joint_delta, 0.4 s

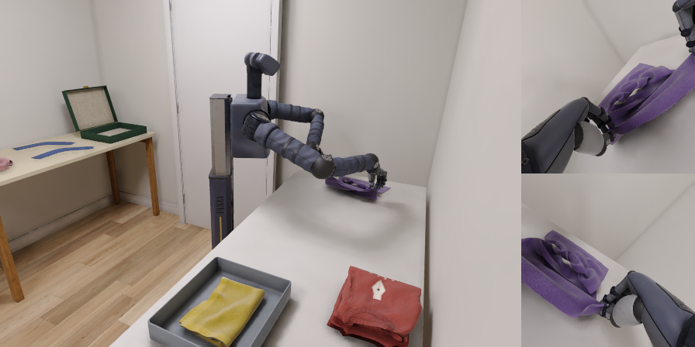R joints 66 34 -78 77 86 -38 -19, 648 -82 90, 12 16 -98, 59 78 20, 0, tips 14 38 125, 22 50 126, 2 50 126, -12 47 122, -28 49 109. L joints 82 13 -112 112 45 -111 144, 459 72 80, 15 12 -98, -75 -63 -20, 0, tips 17 -44 122, 21 -60 126, 4 -56 124, -13 -53 122, -28 -54 109. Torso joints 707. Base. Camera 109 -1624 742, -1 93 -36, 100 2 2

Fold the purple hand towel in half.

R540552489616345509751500t504535483i498481491m502490495r500500500l500500500 L670515446579580555495500t502478489i499518493m500507497r500499500l500500500 T501
